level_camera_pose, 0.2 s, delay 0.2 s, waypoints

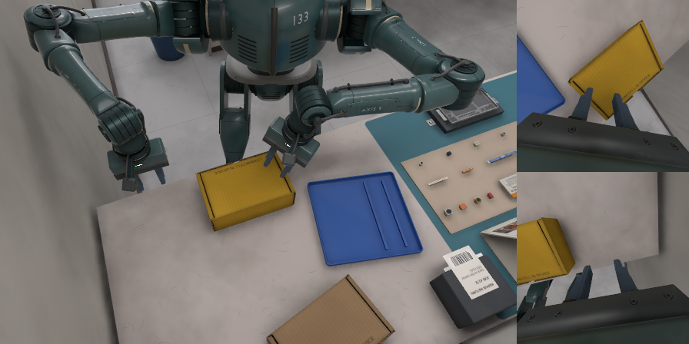R -257 723 414, 0 100 -1, -94 0 -33, 40. L 33 729 456, -31 95 -7, -82 -23 52, 36. Base. Camera 865, -1 86 52, 100 1 0
R436681353500600499406500467040 L508682364469595493418477552036 B500500500

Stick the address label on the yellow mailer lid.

R436681354500600499406500467040 L528682357446583488416446508036
